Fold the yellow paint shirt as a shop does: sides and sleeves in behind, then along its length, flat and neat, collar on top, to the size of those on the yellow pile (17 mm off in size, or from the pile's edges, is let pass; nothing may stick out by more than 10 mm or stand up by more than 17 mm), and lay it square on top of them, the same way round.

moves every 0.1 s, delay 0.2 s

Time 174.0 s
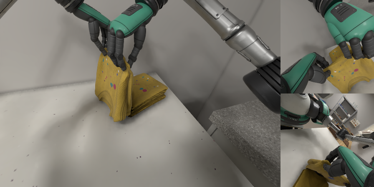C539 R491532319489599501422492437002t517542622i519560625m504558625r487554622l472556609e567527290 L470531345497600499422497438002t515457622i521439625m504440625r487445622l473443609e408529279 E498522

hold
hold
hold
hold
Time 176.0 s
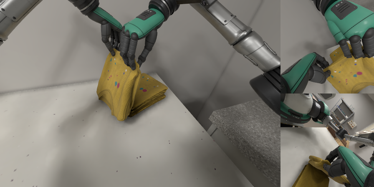C539 R498534324483599501422487438002t517542622i519560625m504558625r487554622l472556609e572529289 L476533351493600500422494437002t515457622i521439625m504440625r487445622l473443609e414527282 E498522

R510504507500501503500 L509504507500500501500
R510505507499501503500 L509505507500500501500
R510506507499500503500 L509505507500500502500
R510506507499500503500i501479492 L510506507
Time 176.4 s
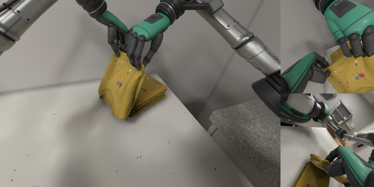C539 R502536327479598500423483439002t517542622i519560625m504558625r487554622l472556609e574531289 L480535354491600500422493437002t515457622i521439625m504440625r487445622l473443609e419527284 E498522

R510507507499500503500 L510507507501500501500
R510508507499500503500l500499500 L510508507501500501500
R510508507499500503500m500491496r500498499 L509508508
R510508507499500503500t502529485 L509508507500500502500
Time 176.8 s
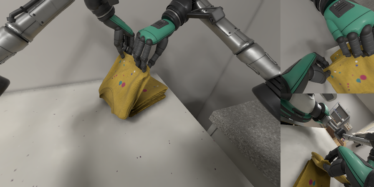C539 R505539330475597498424479439002t518542622i522560626m505558625r487555622l472555609e576534288 L484538357489599500422492438002t515457622i521439625m504440625r487445622l473443609e423527285 E498522

R510509507498500503500 L509509507
R510509507498500503500 L509508507501500502500
R510509507499501503500 L508509507
R509508506499501503500i497479491 L509508506501500501500
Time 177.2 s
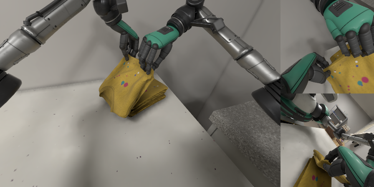C539 R510543333470595496425474440002t518542623i523560626m504558625r487555622l472555609e577536288 L488542360487599500423490438002t515457622i521439625m504440625r487445622l473443609e428527286 E498522

R509508506499500503500 L508508506500500501500
R508508506499500503500 L509508506500500502500
R508508506499500503500i500478491 L508509506501500502500
R508508506499500503500 L507508506
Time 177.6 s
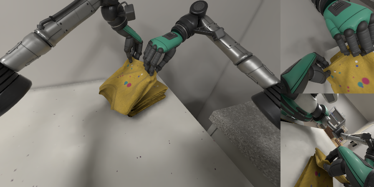C539 R513546335467594495425470440001t516543622i519560626m504558625r487555622l472555609e578539287 L491545362485599500423489438002t515457622i521439625m504440625r487445622l473443609e432527287 E498522

R508507505499500502500e503500499 L506507505501500501500
R507507504499501502500 L506507505e508497502
R506507504500501502500 L507507504500500502500
R506507504500500502500 L506506504
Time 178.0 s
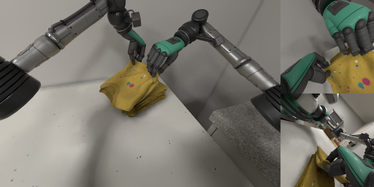C539 R516550338463593493426466441001t516543622i517560626m504558625r487554622l472555609e579540287 L494549365484599501423488438002t515457622i521439625m504440625r487445622l473443609e436528288 E498522

R506506504499500502500 L505506504501500501500
R505505503 L504506504501500501500
R504505503500501502500 L504505503
R504504502 L504504502501500501500
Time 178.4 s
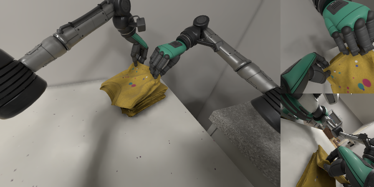C539 R518553339461592492427464442001t516543622i517560626m504558625r487554622l472555609e579541287 L497552366481598502423486438002t515457622i521439625m504440625r487445622l473443609e439527288 E498522

R504503502500500501500 L503503502501500501500
R502501501
hold
hold
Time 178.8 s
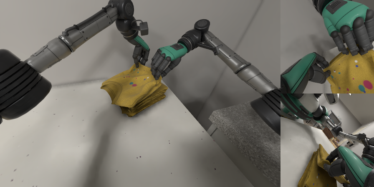C539 R519554340459591492428463442001t516543622i517560626m504558625r487554622l472555609e579542287 L498553367480598502423486438002t515457622i521439625m504440625r487445622l473443609e441528288 E498522

hold
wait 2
Re505492499
Re508486498
Re508484498
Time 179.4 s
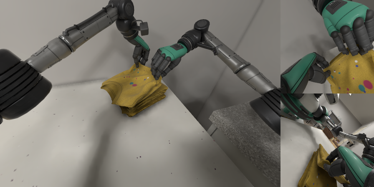C539 R519554340459591492428463442001t516543622i517560626m504558625r487554622l472555609e580541287 L498553367481598502423486438002t515457622i521439625m504440625r487445622l473443609e440528288 E498522

Re506485498
Re505485498
hold
Re502494499
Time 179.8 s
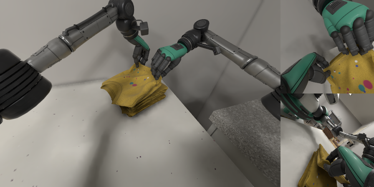C539 R519554340459591492428463442001t516543622i517560626m504558625r487554622l472555609e582534286 L498553367481598503423486438002t515457622i521439625m504440625r487445622l473443609e440528288 E498522

hold
L500500500
hold
hold
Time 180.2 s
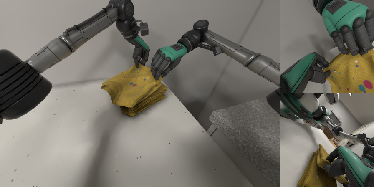C539 R519554340459591492428463442001t516543622i517560626m504558625r487554622l472555609e582533286 L498553367481598503423486438002t515457622i521439625m504440625r487445622l473443609e440528288 E498522

hold
R501500500 L500500500
R502501500499500500500 L501501500
R502502501499500501500 L502502501
R503503502 L503503502
R504503502 L503504502500500501500
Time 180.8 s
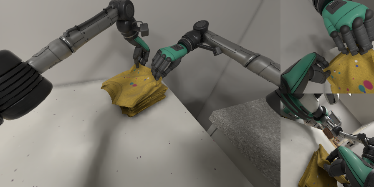C539 R520555341459591491428462442001t516543622i517560626m504558625r487554622l472555609e582533286 L498554368481598503423486438002t515457622i521439625m504440625r487445622l473443609e441528288 E498522

R504503502500500501500 L504504502
R504503502499500501500 L504503502
R504504502 L503503502500500501500
R504504502 L503504502
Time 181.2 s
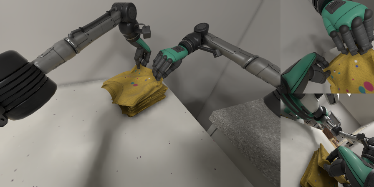C539 R521556342458590491428460442001t516543622i517560626m504558625r487554622l472555609e581534286 L500555369480598502423486438002t515457622i521439625m504440625r487445622l473443609e443528288 E498522

R504504502500500501500 L503504502500500501500
R504504502 L503504502
R504504502499500501500 L503504501500500501500
R504503502499500501500 L503504502
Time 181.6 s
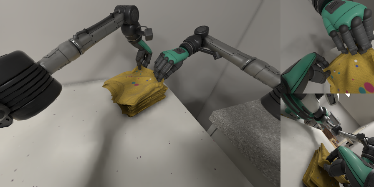C539 R523558343457590490429460442001t516543622i517560626m504558625r487554622l472555609e581535286 L501557369479598502423485438002t515457622i521439625m504440625r487445622l473443609e446528288 E498522

R504503502 L504504502500499501500
R504503503500500501500 L504503502500499501500
R504504502500500501500 L504503502500500502500
R504504502500500501500 L503504502
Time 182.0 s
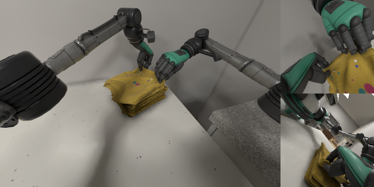C539 R524560344455589489430458443001t516543622i517560626m504558625r487554622l472555609e579536287 L502559370477597502424483437002t515457622i521439625m504440625r487445622l473443609e449528288 E498522

R504504502500500501500 L503504502500500502500
R504504502499500501500 L503504502
R503503502499500501500 L503503502e508495500
R502502501 L502502501500500501500
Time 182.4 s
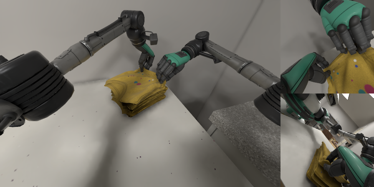C539 R526562345454588489430456443001t516543622i517560626m504558625r487554622l472555609e578537287 L504561371475597501424481438002t515457622i521439625m504440625r487445622l473443609e453528287 E498522

hold
hold
hold
hold
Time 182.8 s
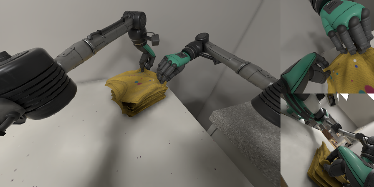C539 R526562345454588488431456443001t516543622i517560626m504558625r487554622l472555609e578537288 L504561371474597501424481438002t515457622i521439625m504440625r487445622l473443609e455526287 E498522

R501499500500500501500t502520491i503483494m501494497r500500499l500502500 L500500501t503482492i499514495m500507497r500499500l500499500
R502499501t500504498i503491497m500498499r500503499l500505500 L501500501500499499500t501498499i500506498m500502499r500496500l500496500
Rt499488502i503503499m500506500r501508499l500511500 L502499501501499499500t500513502i500497500m500496500r500492499l500492500
R502499501501500500500t498491502i502499499m500501500r501505500l501505500 L501499501t500511502i500499500m501499500r500495500l500495500e497496500
R502499501t499487501i502506500m500506500r500508500l500508500 L501499501501500500500t499516502i500493500m501493500r500492500l500492500e499494499
R502499501t500494500i501503500m500502500r500503500l500503500 L501498501501500500500t499508501i500497500m500497500r500497500l500497500
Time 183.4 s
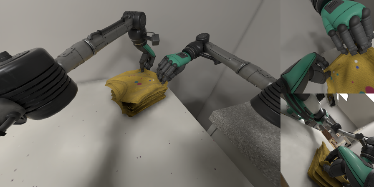C539 R526562345453588488431455443009t515536624i520561625m504561625r488560621l472563609e577537288 L504561371475597502425482437010t516463623i521438625m504438625r487439621l473437609e454526287 E498522

R502499501t500493500i500507500m500507500r500507500l500507500 L503498501502500499500t500508500i500493500m500493500r500493500l500492500
R502499501501500501500t500499500i499502500m500502500r500502500l500502500 L503498502t500502500i500498500m500498500r500497500l500497500
R502499502t500494500i500507500m500507500r500507500l500507500 L502498502502500499500t500506500i500493500m500493500r500493500l500493500
R503499502t500498500i500502500m500502500r500502500l500503500 L503497501t500502500i500497500m500497500r500497500l500497500
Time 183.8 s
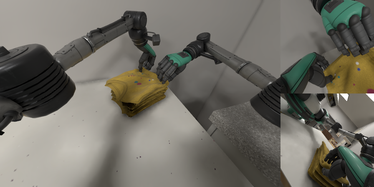C539 R527562346453588489431456442024t515527624i521566625m504566625r488567621l472569609e577537288 L505560372476597504425484436028t515475624i521432625m504432625r487432622l473430609e455525287 E498522

R502498501t500493500i500507500m500507500r500507500l500507500 L502497501502501499500t500505500i500495500m500495500r500495500l500495500
R502497501501501500500 L503497502502501499500t500503500
R502498502 L503497502502500499500
R503498502m500501500r500501500 L504497502502500499500
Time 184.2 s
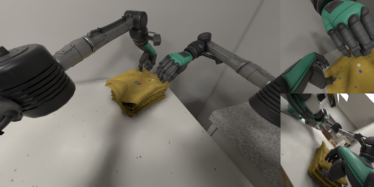C539 R528561347452587490432456442035t515522624i521572625m504572625r488573622l472575610e576536288 L506559373477597506424486437037t515479624i521427625m504427625r487427622l472424609e454525287 E498522

R502498501501500499500 L504497502502500499500
R502498501 L503498502502500499500
R503499502502500500500 L504499502501500498500
R503500502 L504500503501500498500
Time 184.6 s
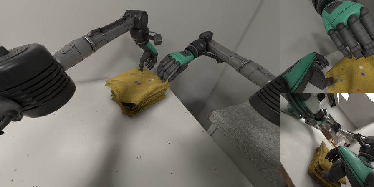C539 R529561347453588492431457442040t515519624i521575625m504574625r488575622l472577609e576535288 L508559374478597509424488436040t515480624i521426625m504426625r487425622l472423609e455525287 E498522

R504500503501501500500 L504500503
R504500502501501499500 L504500503501500499500
R503500502 L504499503501500499500
R503501502501500500500 L504500502501500499500
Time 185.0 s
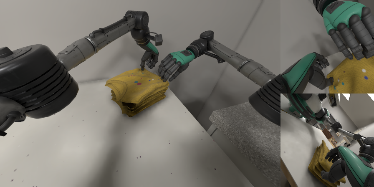C539 R531561349453588493430458442040t515519624i521575625m504574625r488575622l472577609e576535288 L509559375480597510424491436040t515481624i521426625m504426625r487425622l472423609e458525286 E498522

R502502502 L503500502501500499500
R502502501 L501501502501500499500
R501502501 L502502501
R502502501 L502502501501500499500
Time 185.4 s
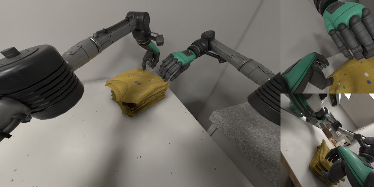C539 R532562350453588494430459441040t515519624i521575625m504574625r488575622l472577609e574535289 L511559377482598511424493436040t515481624i521426625m504426625r487425622l472423609e459525286 E498522

R501502501 L502503501
R501502500 L501503501
R501503500 L501503500
R501503500 L501503500
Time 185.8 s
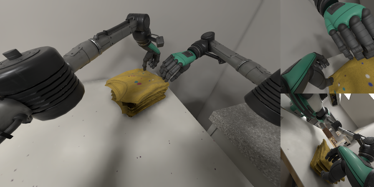C539 R532562350453588494430459442040t515519624i521575625m504574625r488575622l472577609e573535289 L511560377483598512423494436040t515481624i521426625m504426625r487425622l472423609e459526286 E498522

R500502500 L500503500
R500501500 L500502500
hold
hold
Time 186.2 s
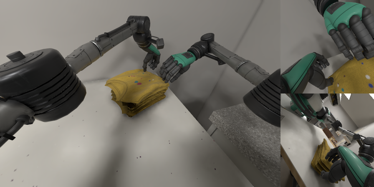C539 R533564350453588494430459441040t515519624i521575625m504574625r488575622l472577609e573535289 L512561377483598512423494436040t515481624i521426625m504426625r487425622l472423609e460526286 E498522

R500500500 L500500500t501500500
hold
hold
hold
